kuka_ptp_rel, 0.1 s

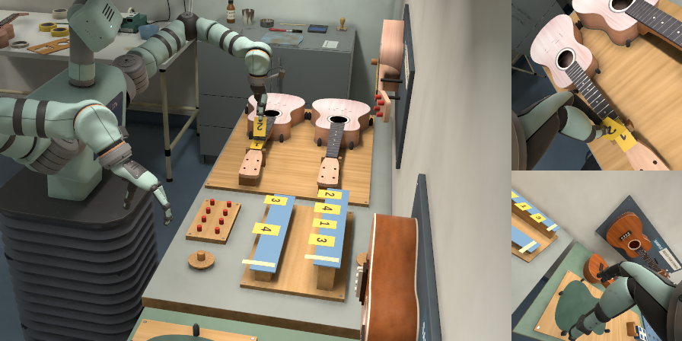R joints 55 136 -39 123 123 -62 54, 381 -433 287, 0 0 -100, 97 -25 0, 81, tips 13 -10 103, 18 89 104, 3 90 105. L joints 96 95 -90 107 -105 95 -83, 452 367 144, 7 -59 -80, 9 -80 60, 0, tips 13 -32 104, 14 -42 105, 5 -37 58. Torso joints 237. Base. Camera 779 -1355 934, -17 86 -49, 98 20 2

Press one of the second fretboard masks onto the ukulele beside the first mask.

L: PTP_REL {A1 -0.45, A2 0.27, A3 -0.25, A4 -0.90, A5 -0.08, A6 -0.30, A7 -2.58}
